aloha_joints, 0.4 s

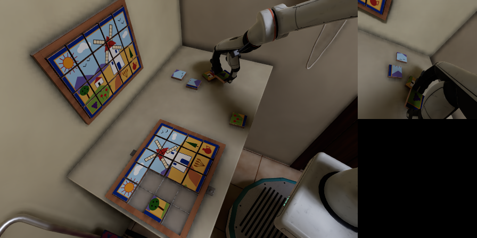R joints 18 7 117 1 22 -15, 619 -149 902, 1 0 -100, 97 -25 1, 50, tips 20 31 176, 34 101 178, 9 103 177, -15 61 79, -31 60 72. Torso joints 421. Base. Camera 291 413 1437, 46 -39 -79, -72 -69 -8
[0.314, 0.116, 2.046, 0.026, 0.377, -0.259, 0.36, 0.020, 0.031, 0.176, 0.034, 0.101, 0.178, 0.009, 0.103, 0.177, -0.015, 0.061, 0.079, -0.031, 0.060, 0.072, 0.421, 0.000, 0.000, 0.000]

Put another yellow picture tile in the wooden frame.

[0.216, 0.049, 2.119, -0.281, 0.389, 0.165, 0.26, 0.022, 0.048, 0.173, 0.032, 0.091, 0.176, 0.009, 0.096, 0.175, -0.015, 0.062, 0.079, -0.031, 0.060, 0.072, 0.421, 0.000, 0.000, 0.000]
